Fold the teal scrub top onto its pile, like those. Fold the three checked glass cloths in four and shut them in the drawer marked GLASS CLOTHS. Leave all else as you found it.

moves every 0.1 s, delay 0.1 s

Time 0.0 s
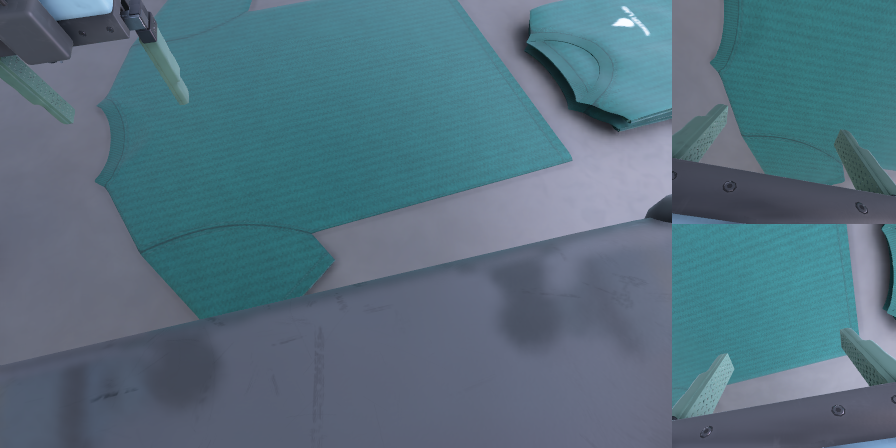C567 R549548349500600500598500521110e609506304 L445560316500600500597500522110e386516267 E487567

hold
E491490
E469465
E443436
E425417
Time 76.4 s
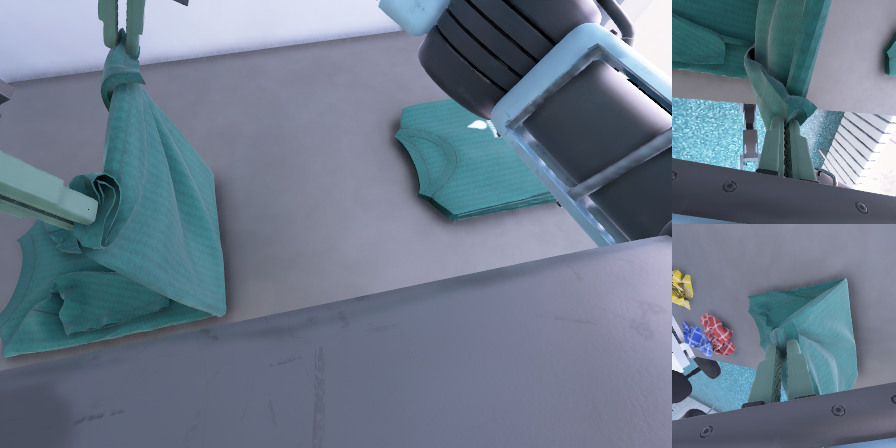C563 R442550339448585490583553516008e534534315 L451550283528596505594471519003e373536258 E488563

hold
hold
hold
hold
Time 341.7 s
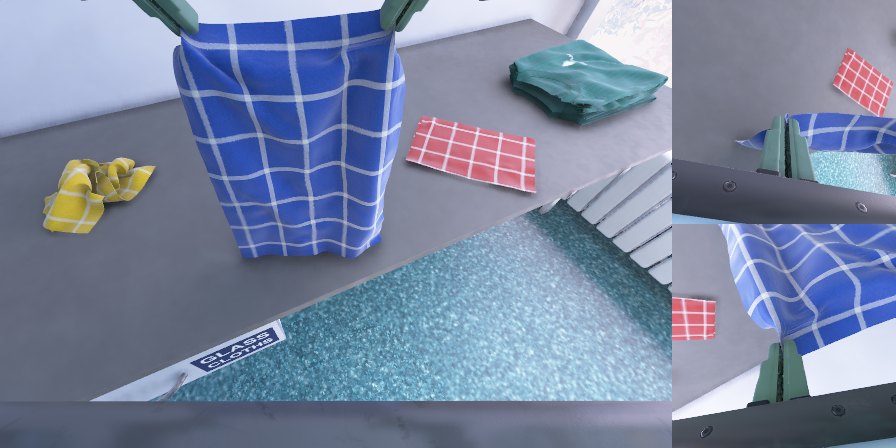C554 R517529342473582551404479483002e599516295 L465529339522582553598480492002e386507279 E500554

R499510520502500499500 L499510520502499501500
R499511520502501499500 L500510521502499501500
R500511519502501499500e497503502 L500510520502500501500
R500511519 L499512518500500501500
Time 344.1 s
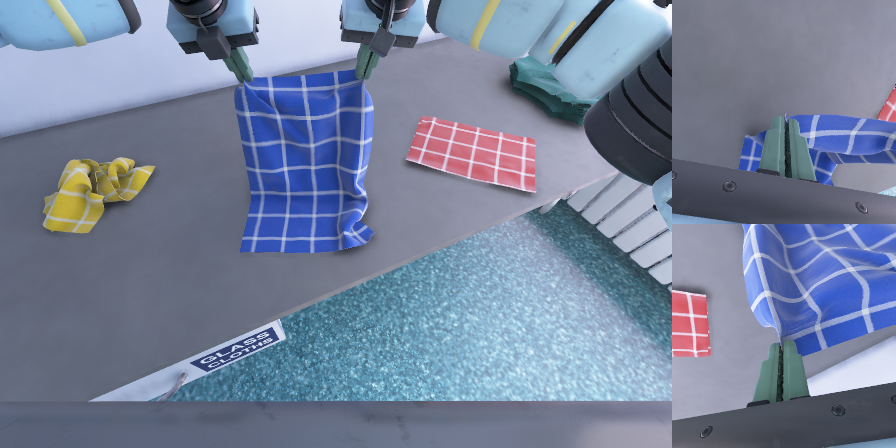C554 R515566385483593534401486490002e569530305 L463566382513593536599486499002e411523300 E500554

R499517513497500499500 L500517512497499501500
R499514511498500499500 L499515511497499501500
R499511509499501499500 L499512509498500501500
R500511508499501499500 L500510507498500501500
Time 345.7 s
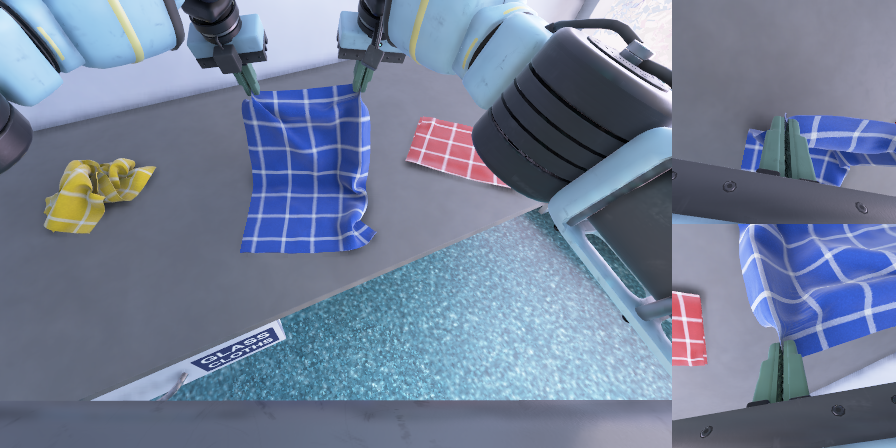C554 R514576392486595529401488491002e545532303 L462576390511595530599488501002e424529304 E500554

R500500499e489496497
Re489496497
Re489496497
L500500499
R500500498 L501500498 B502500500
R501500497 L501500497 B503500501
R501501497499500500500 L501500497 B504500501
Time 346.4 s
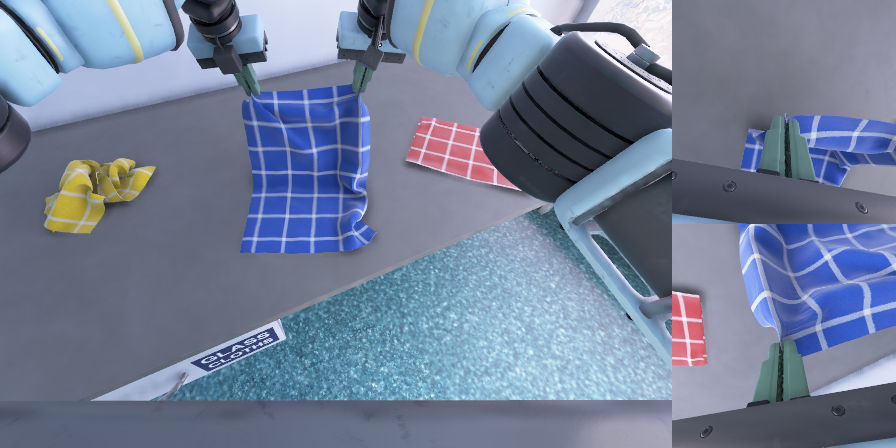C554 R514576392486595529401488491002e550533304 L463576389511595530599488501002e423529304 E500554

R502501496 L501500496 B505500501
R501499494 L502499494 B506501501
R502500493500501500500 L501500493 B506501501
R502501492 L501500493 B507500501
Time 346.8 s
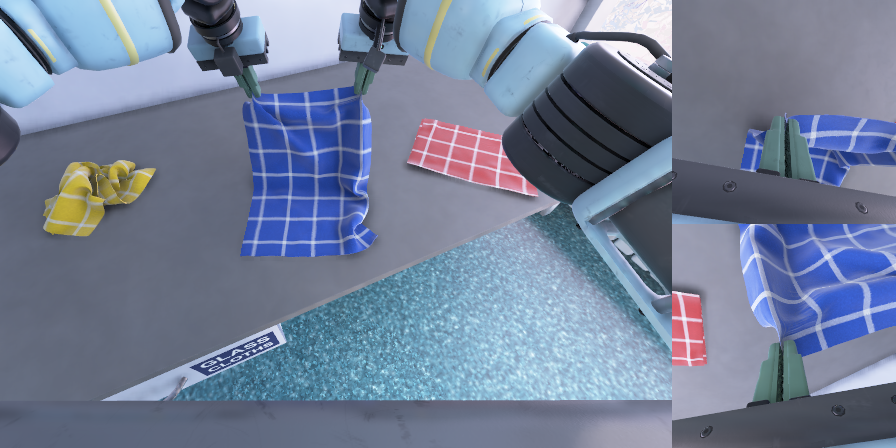C554 R515576390486595529401488491002e554535305 L463576387511595530599488501002e421529303 E500554

R502501491 L502500492 B509500501
R503500490 L503500491 B510501501
R502500490 L502501491499501500500 B510501501
R502500489 L502500489 B511501502
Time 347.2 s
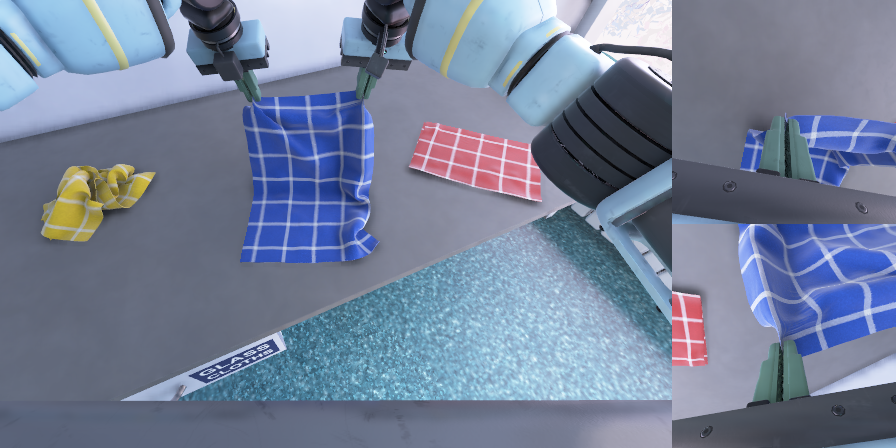C554 R516576385486595529401488492002e565539306 L464576383511595530599488501002e416529302 E500554

R503500488 L503499488 B511501502
R504500488 L504500489 B512500502
R503500487499501500500 L503501488 B513500502
R504501487 L503500488500501500500 B513501502
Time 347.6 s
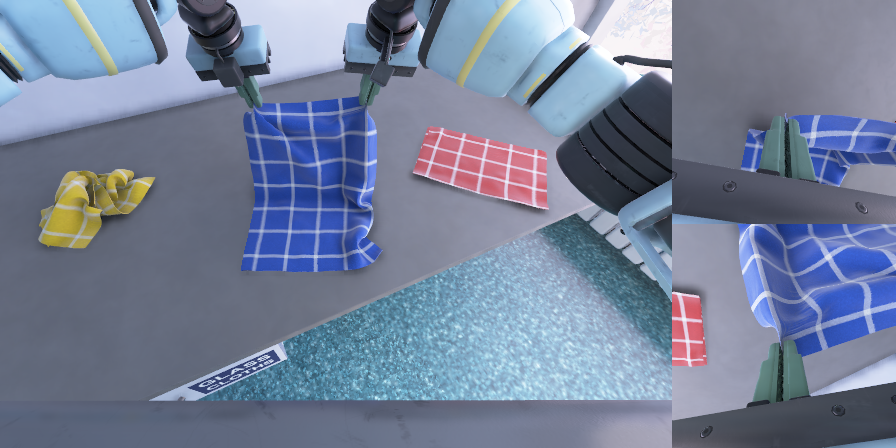C554 R517576380486595529401488492002e572541306 L465576378511595529599488500002e412529301 E500554

R503501487 L503500487 B513501502
R503499486 L503500486e491497496 B514501502
R503499485 L504500486e493495497 B514501502
R504501486500501500500 L504500487 B514501502
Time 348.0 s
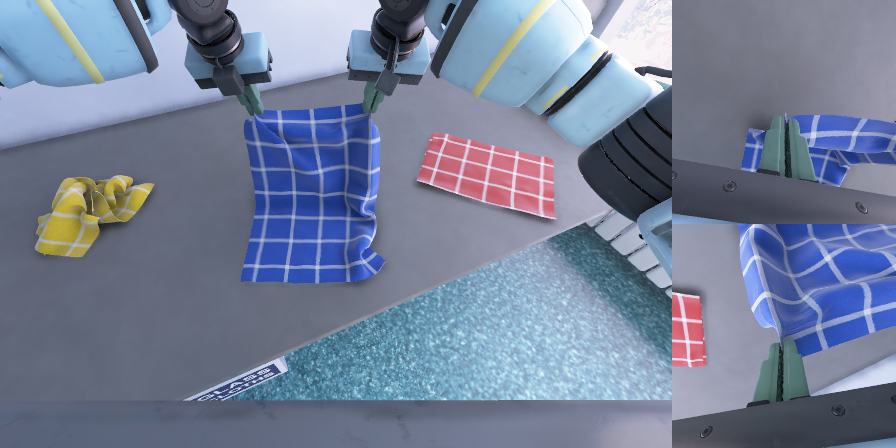C554 R519576374487595529401488493002e578543305 L467576372512595530599488499002e408527300 E500554

R503501485 L502500487 B514501502
R503500485 L503500486500501500500 B514501502
R503500486 L503500486 B514501502
R503500486 L503500487 B514501502
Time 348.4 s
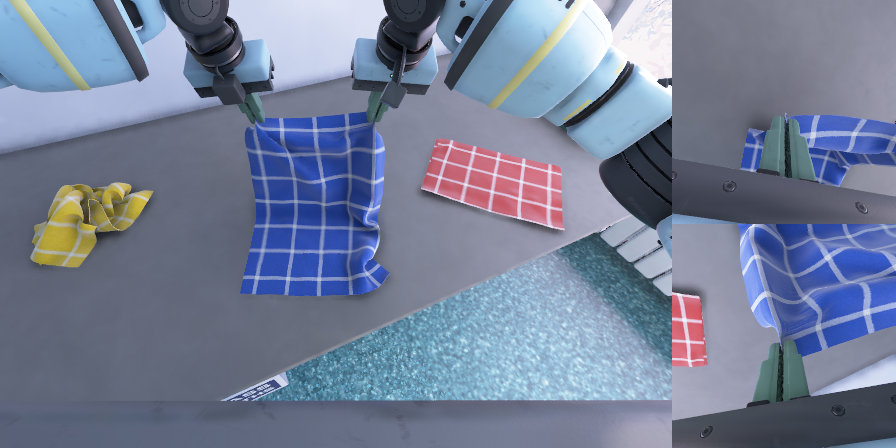C554 R520576367487595529401488494002e584545304 L468576366512595530599488498002e405527298 E500554

R503500486e512498497 L503500487 B514501502
R504500487499501500500e511499497 L503500487 B513501502
R503500487 L503500488 B512500502
R502500487 L503500488500501500500 B512500502
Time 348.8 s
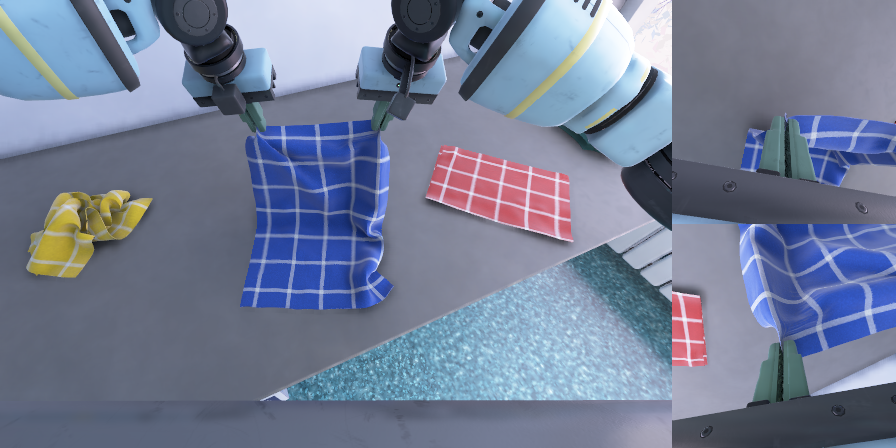C554 R522576361487595529401488495002e588545302 L470576360512595529599488499002e403527297 E500554

R503500488 L503500489 B512501502
R503500489 L502500490 B511501501
R502500490 L501500490 B510501501
R502500490500501500500 L502500490 B510501501
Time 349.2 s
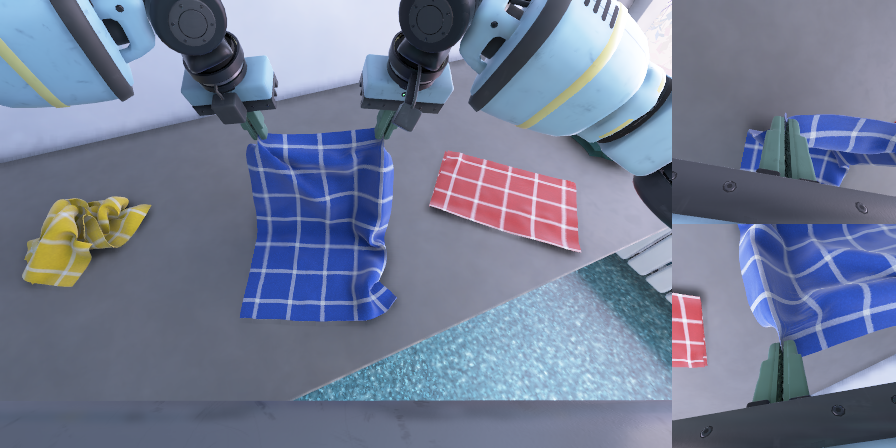C554 R523576356487595529401488495002e592546301 L471576356512595530599488498002e401526296 E500554

R502500491 L502500491 B509500502
R502500493 L502500493e499496499 B508500501
R502500493 L502500494e498495498 B506500501
R501500494 L501500494500501500500 B505501501
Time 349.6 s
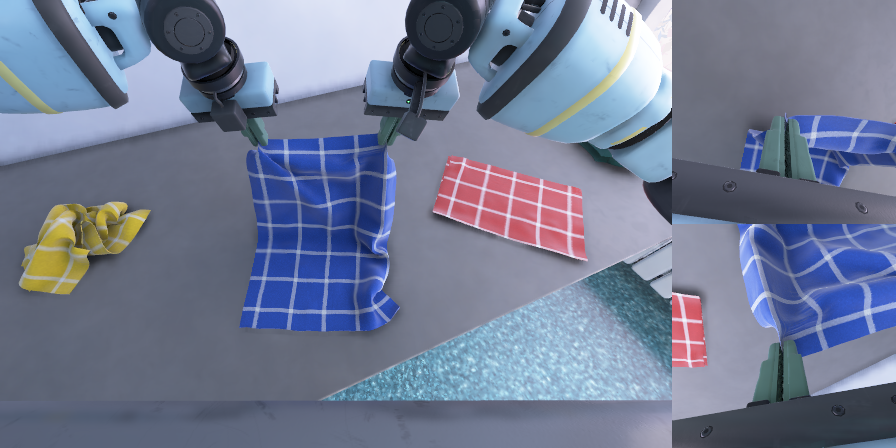C554 R523576353487595529401488496002e593547300 L471576352512595530599488498002e400526295 E500554

R500500495 L500500495 B505501501
R500501496 L500500496 B504500500
R501500498 L501500498 B503500500
R502500498
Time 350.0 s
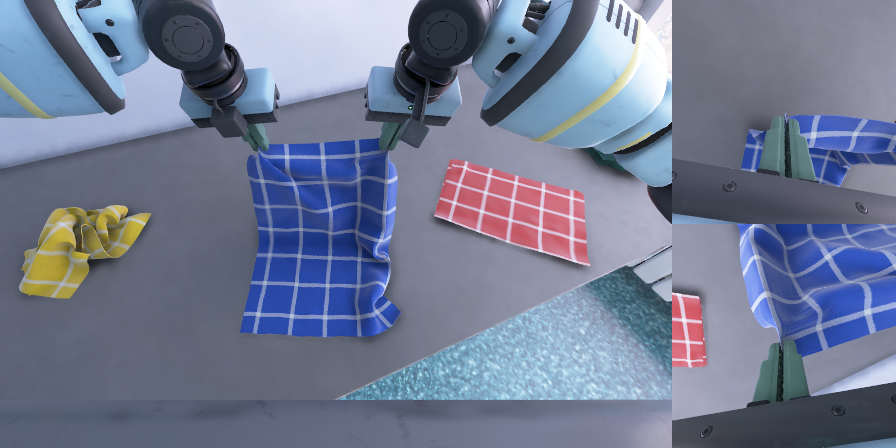C554 R524577351487595529401488496002e595547299 L472577350513595529599488497002e399526294 E500554

hold
R499500499 L499500499
hold
hold
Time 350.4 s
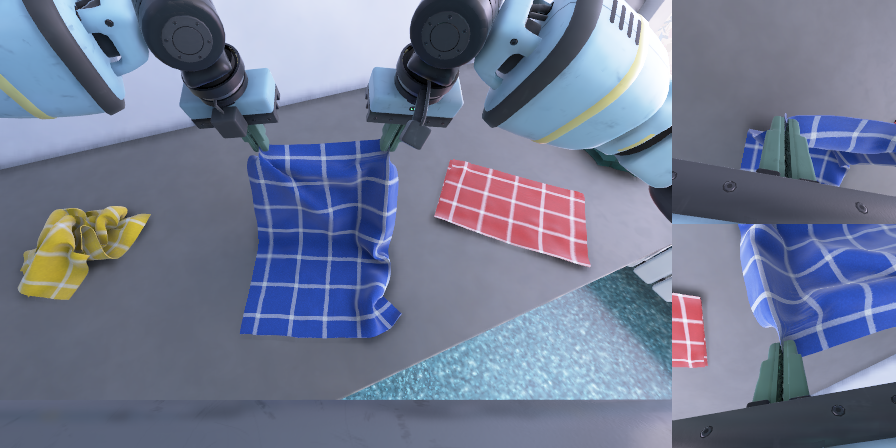C554 R524577350487595529401488496002e595547299 L472577350512595530599488497002e399526294 E500554

hold
R496502508501500499500 L496502508501500501500
R492504516 L492504515501499501500
R490506519502501499500 L491507518501499501500
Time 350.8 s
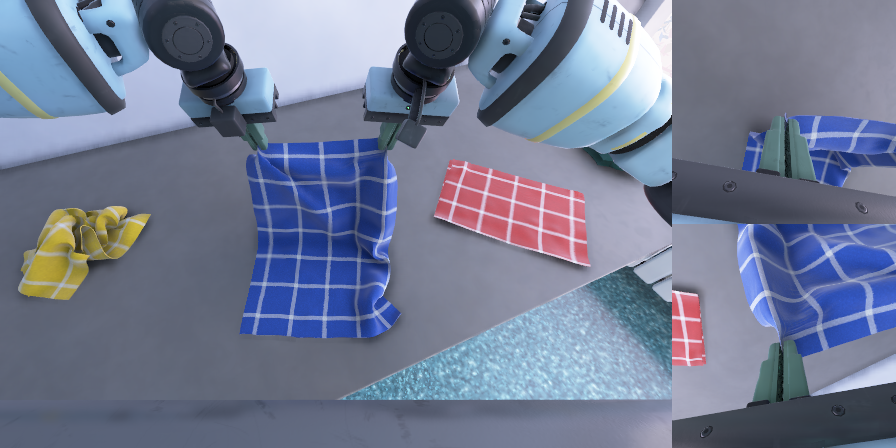C554 R523577353488595529401489495002e594547300 L470577352512595530599489497002e399526295 E500554

R491507518503501498500 L492507518502499502500
R492507517 L493507516503499502500
R493507517502500498500 L494508515502499502500
R494509516502500498500 L494509516502499502500
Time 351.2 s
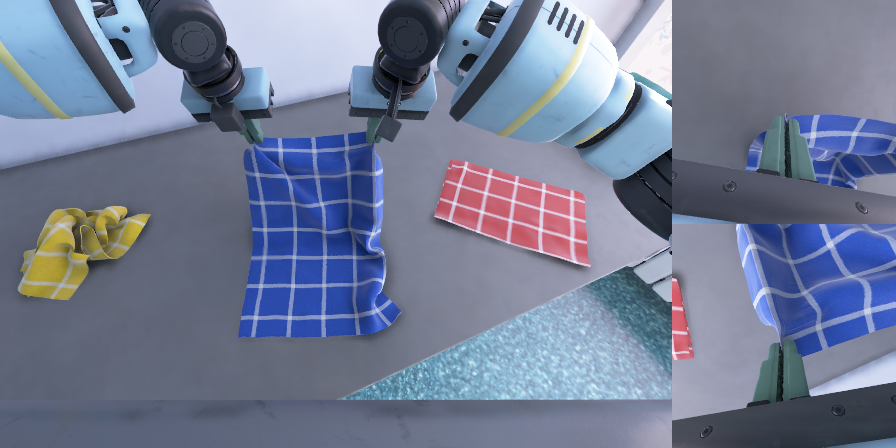C554 R519581362491594532400492496002e585547302 L467581361509594533600491498002e401529296 E500554

R494509516503500499500 L494510515502499502500
R496510515503501499500 L495511514502499501500
R496512514503501499500 L496511514503500501500
R497514514502500499500 L496513514503500501500e505504503
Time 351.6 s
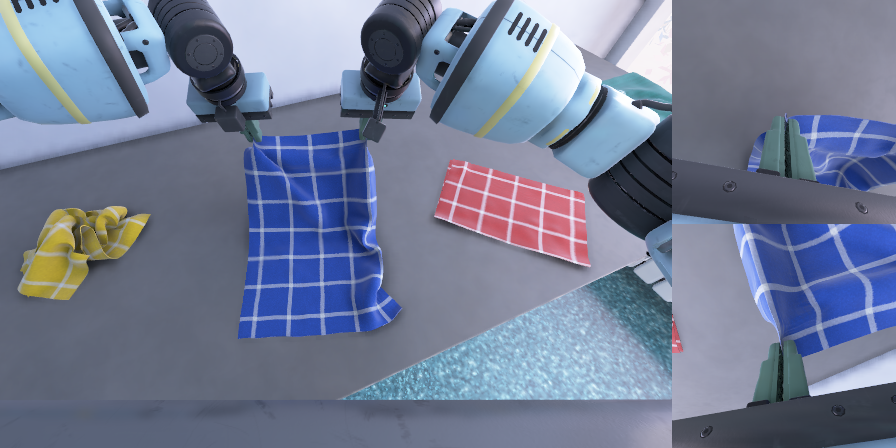C554 R517585367492593536400493496002e582548303 L465585366507593536600493499002e402531297 E500554

R497514513502500499500 L497514514502499501500
R498515513503501499500 L498514513502499501500
R497516513503501499500 L498516512502500502500
R498516513502500499500 L499517513503500502500
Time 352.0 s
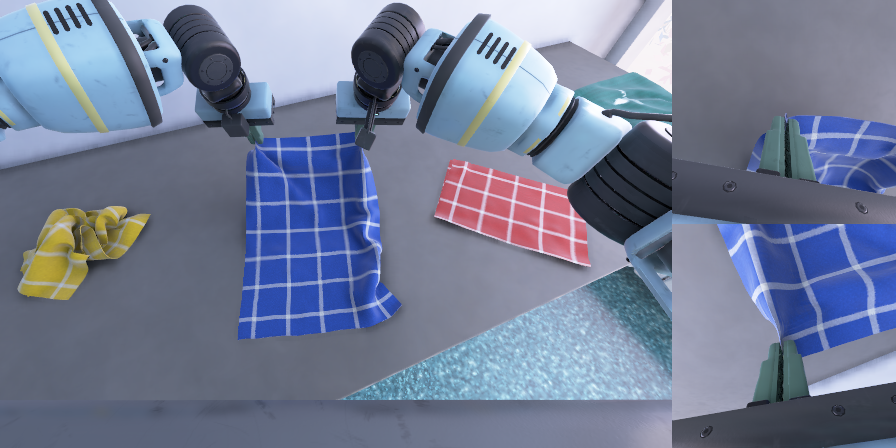C554 R515592374494592539400495497002e576551303 L463592373504592539600495500002e406534299 E500554

R499516513502500499500 L499517513503500501500
R499517512503501499500 L498516513503499501500
R498517512503501499500 L499516512502499501500
R498516512503500499500 L499516512503500501500
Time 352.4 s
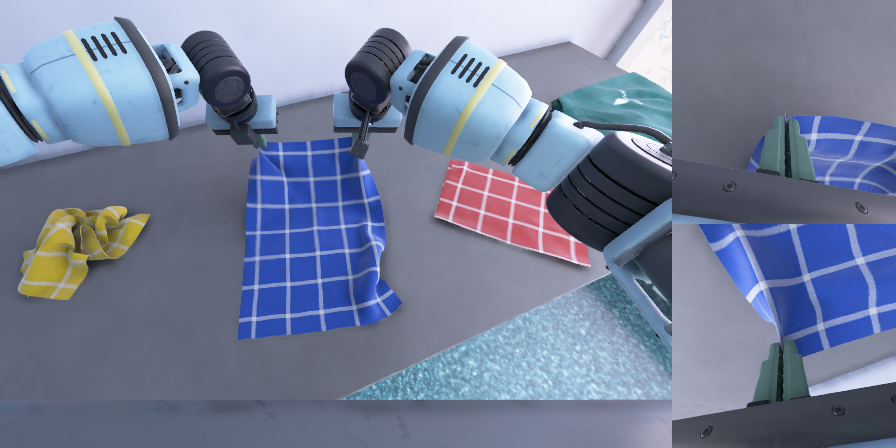C554 R515600380496591542400497497002e572554303 L463599379503590542600497500002e409539300 E500554

R499516512503500499500 L499516512503500501500
R499516512503501499500 L499516512503500501500e509507503
R498515512504501500500 L499516512503499501500e509506502
R499515512504500500500 L499516512504499501500
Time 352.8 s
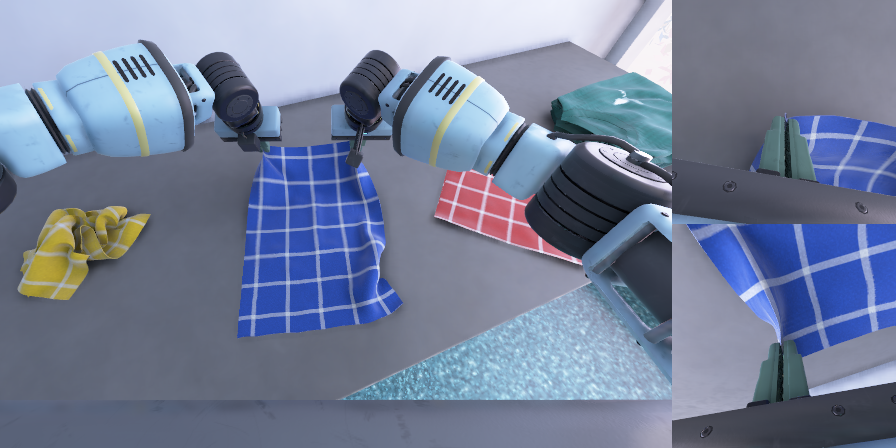C554 R514607385497588547400498498002e568557303 L462607384501589546600498501002e413542301 E500554

R499516512504500499500 L500516512504500501500
R500516512504501499500 L500516512504500500500
R500516512504500500500 L500516511504500500500
R500516512504500500500 L500516511504500501500
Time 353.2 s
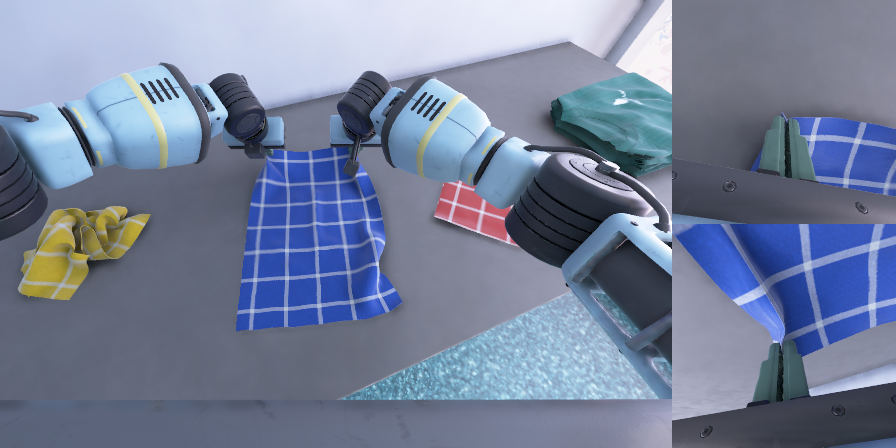C554 R514614391498586552400499498002e563560302 L462614390500586552600499501002e417548302 E500554

R500517511503501499500 L500516512504500501500
R500516511504501499500 L500516512504499501500
R500515510504500499500 L500515510503499501500
R501510506 L501509506502500500500
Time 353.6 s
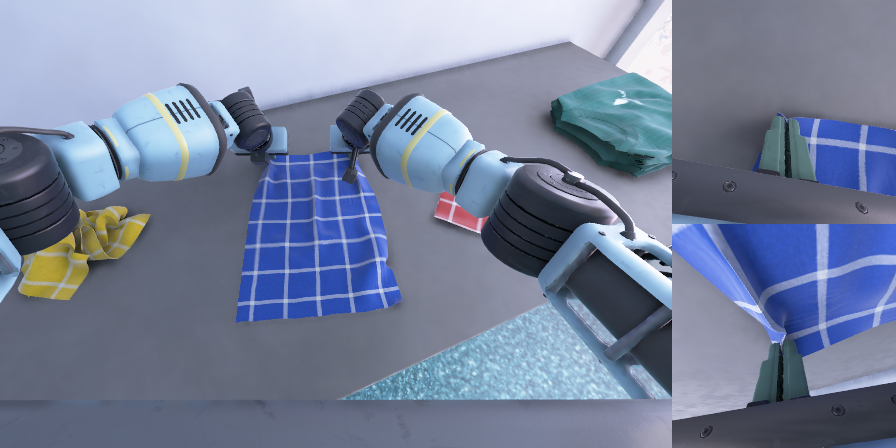C554 R514621395499583556400500499002e556562301 L462621395499583556600500502002e423553302 E500554

hold
L500500500
hold
R500500500
hold
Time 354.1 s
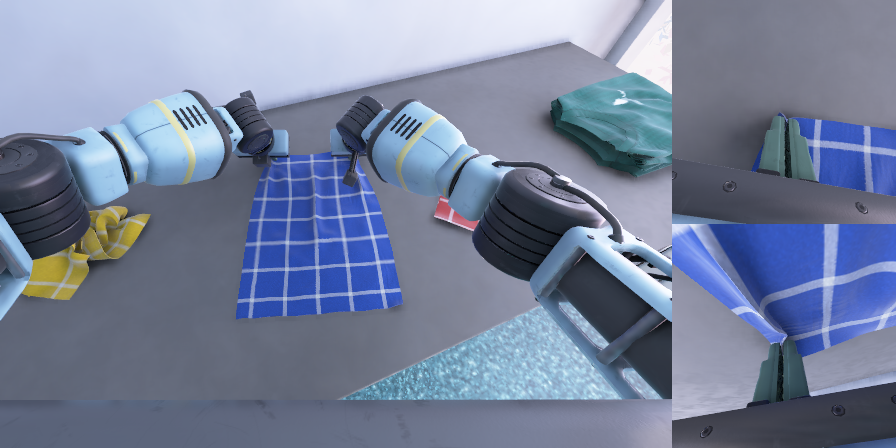C554 R514622396499583556400500498002e555563301 L462622395499582557600500502002e423554302 E500554

hold
L501501500
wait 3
R501500500500500500510 L498500500500500500510
R502499500500500500514 L496499500500500501514
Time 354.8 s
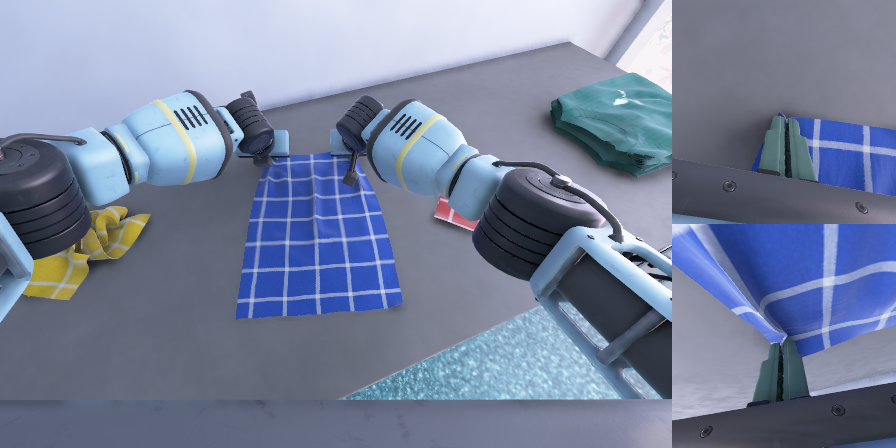C554 R514622396499583556400500498003e555562301 L463622395499582557600500502004e423554302 E500554

R503499501 L496498500
R503498501500500500508 L497498500500500500508
R503497500 L496497500
R504497500500500500507 L496497501500500500507
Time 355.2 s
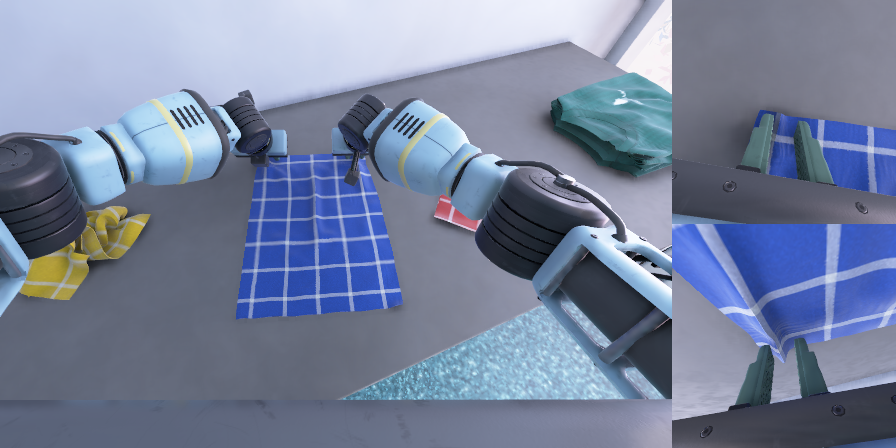C554 R515621396499583556400500498024e556562301 L461622395499582557600500502024e422553302 E500554

R504497500 L496496501
R504495500500500500505 L496495500500500500505
R503491499 L496491498e493491500
R503488496500500500504 L497488496500500500504
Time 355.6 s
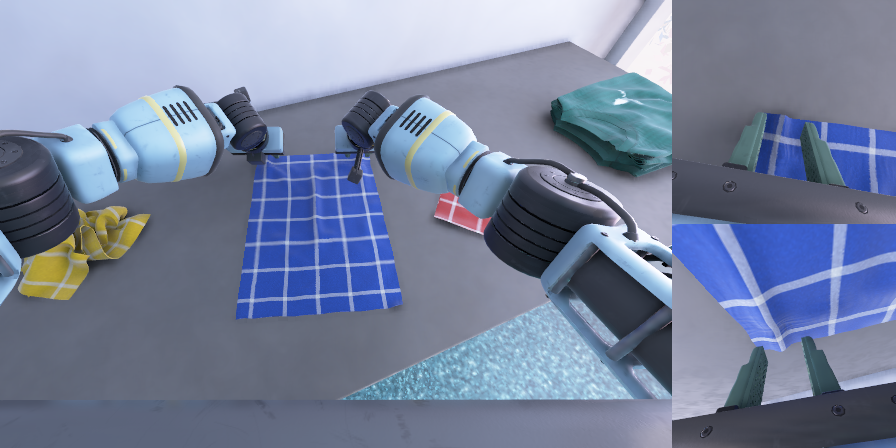C554 R517619396499583556400500498036e560562302 L459619395499582557600500502036e419551302 E500554

R502482492 L498481492
R502478489 L498478489
R501484492 L499484492
R501495497
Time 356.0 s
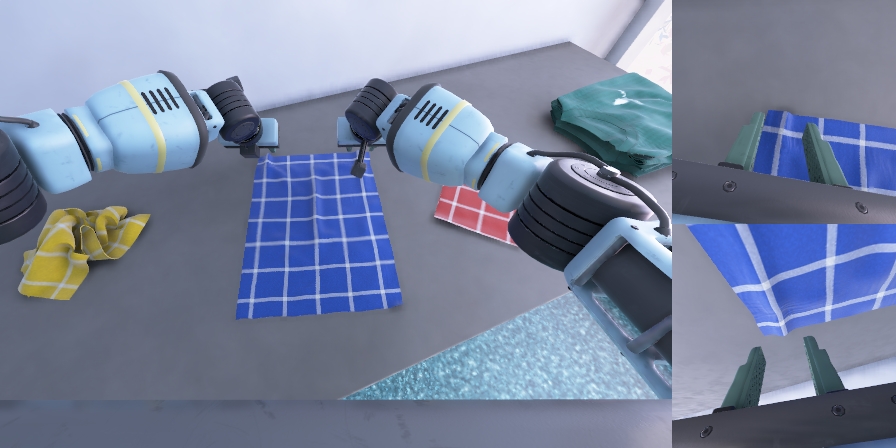C554 R518612393499582557400500498040e566560302 L458612392499582557600500502040e414547301 E500554

hold
L500501501
R500499500500501501500 L500499500499501500500
R502494499497506503500 L500494498496506502500
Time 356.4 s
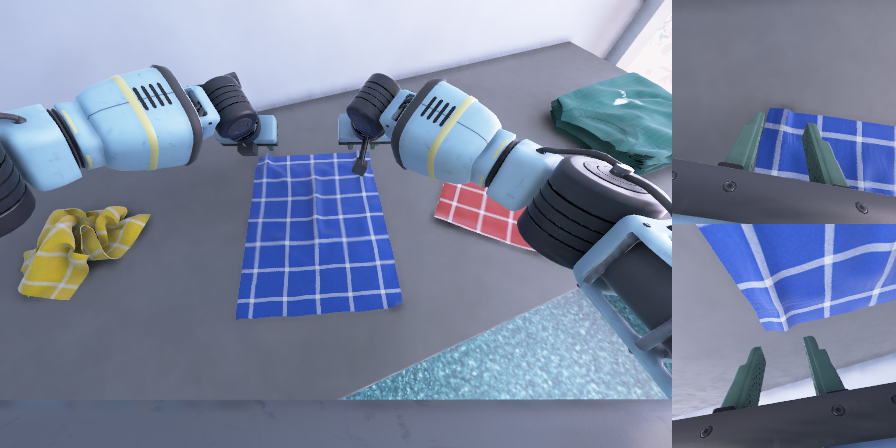C554 R518611392499583556400500499040e568560302 L458611391499583556600500501040e414546301 E500554

R505489498493511505500 L500489496494511505500
R506487497492513505500e494486504 L499487494493513506500
R506488496492514505500 L499488493492513506500
R506490494493514506500 L499490492492513506500
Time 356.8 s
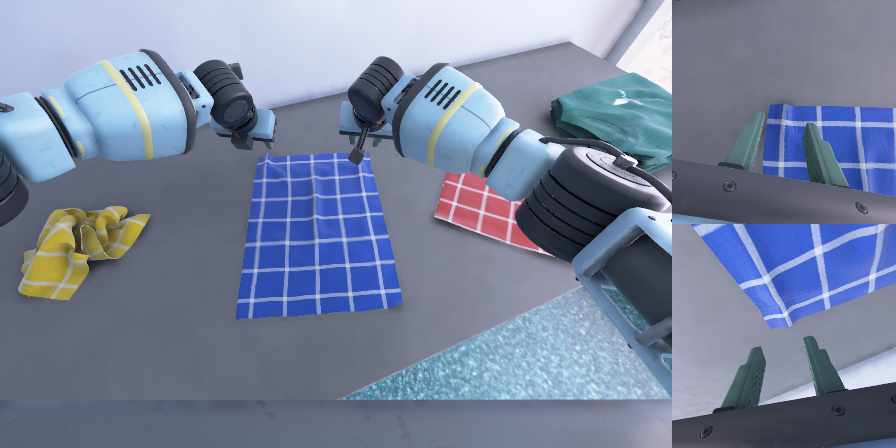C554 R520606391502587548401494515040e566555304 L458606389501587549599507485040e413542301 E500554

R505492493493513506500 L500491491492513506500
R505493492492513505500 L500493490492513505500
R504493491492513505500 L500494490492513505500e503492501
R503495491492514506500 L499495489492513506500e503493501
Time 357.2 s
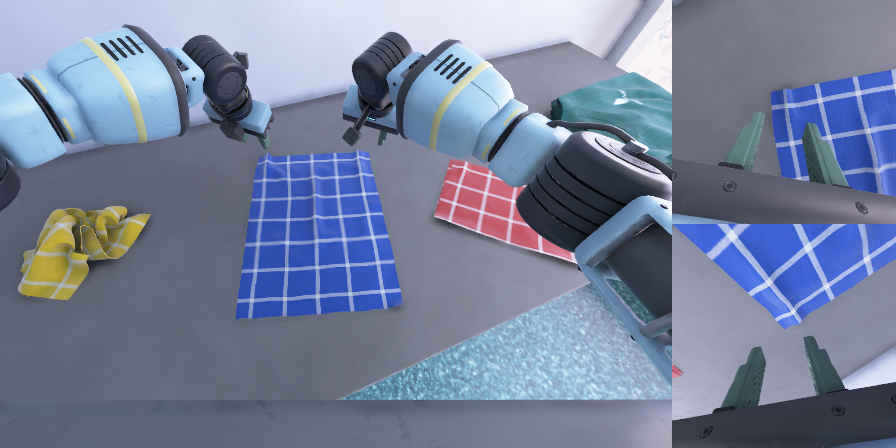C554 R522602388503593538407488536040e565553304 L458603385503593537593511464040e414539302 E500554

R504496491492514506500 L499496488492514506500e503494501
R504497490492513505500 L499498488492514506500
R503497490492513505500 L499497489493513506500
R503500489493514505500 L500500487493513505500
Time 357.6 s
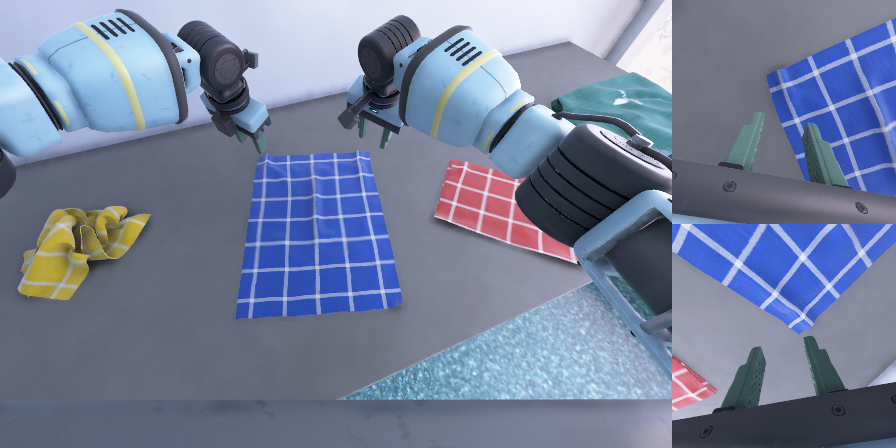C554 R524601384501597526418486556040e564551304 L458601380501597526582514444040e415537302 E500554

R503500488494514504500 L500500487493514504500
R503502488495515503500 L500501486494515503500
R503503487495516502500 L500503486496516502500
R502504485496516502500 L500505485496516502500
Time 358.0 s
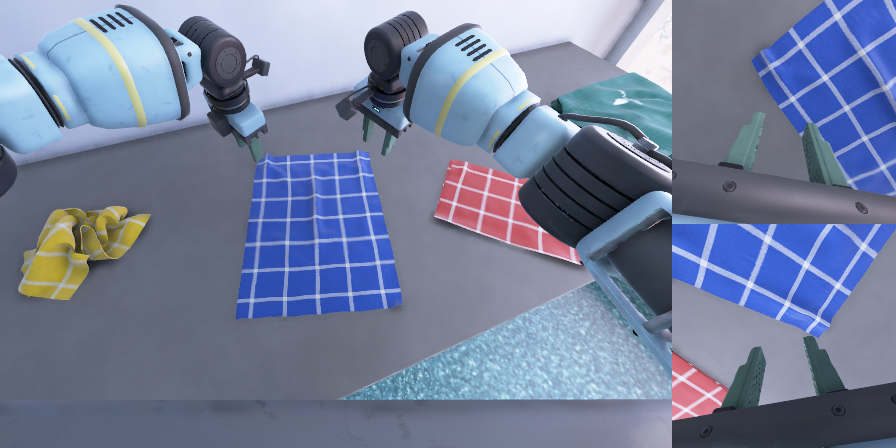C554 R525601378500598517434487574040e566553304 L458601374500599517566512426040e414537302 E500554

R501506484496516501500 L500506483496515502500
R501508482496516501500 L501507482496515501500
R499509480496515501500 L501509481496516501500e491501497
R499511479495516502500 L500511479495516501500e492499497
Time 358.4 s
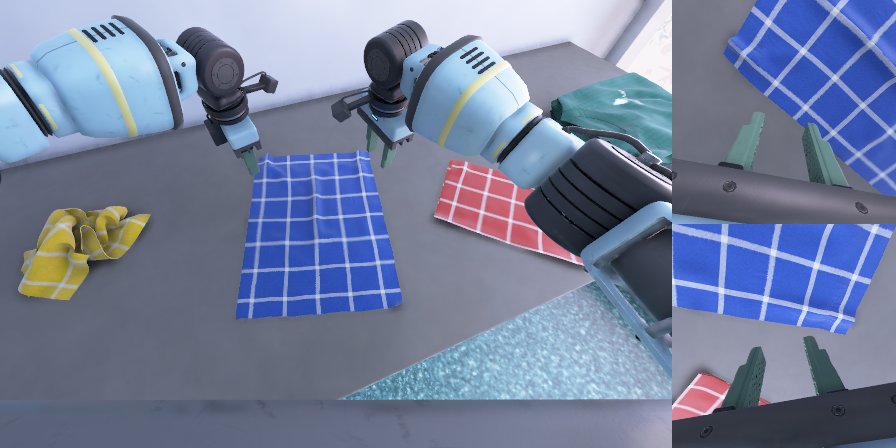C554 R525604371501599512454490589040e571558303 L458604366501599511546509412040e410538300 E500554

R499511479495516502500 L501512479496516501500e492502497
R498513478496516501500 L501513479496516502500
R497515476496516501500 L501515477496516502500
R497515475496516502500 L501515476496516501500
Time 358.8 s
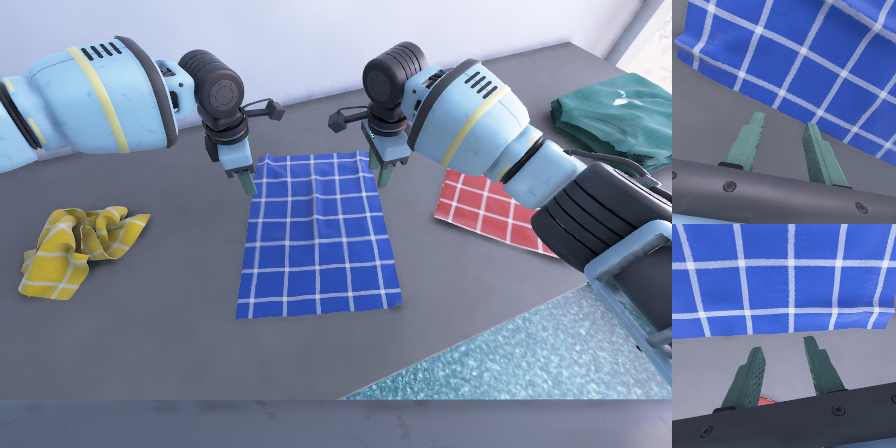C554 R525609361501600505478496597040e574564300 L458610357501600505523504403040e406540299 E500554

R497515477496514502500 L501515478496514501500
R499510486497509501500 L501510486497509501500
hold
hold
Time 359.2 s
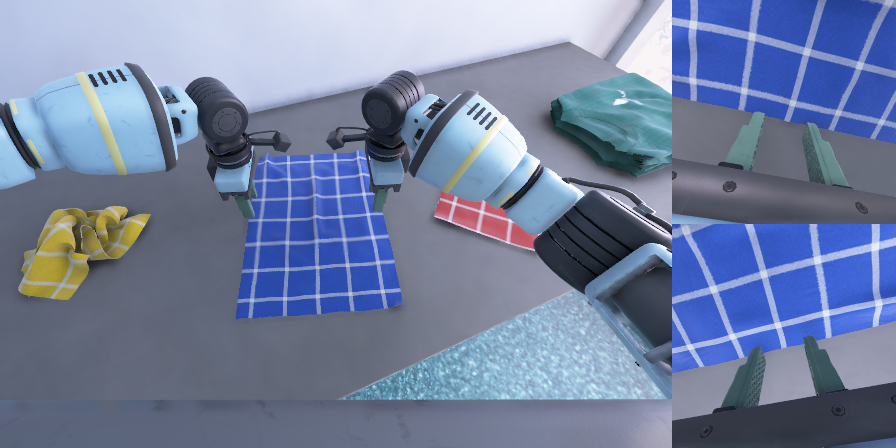C554 R524614353500600500495499600040e577569298 L459615349500600500505500400040e404542298 E500554

R499500500
hold
hold
R501506499 L501506499
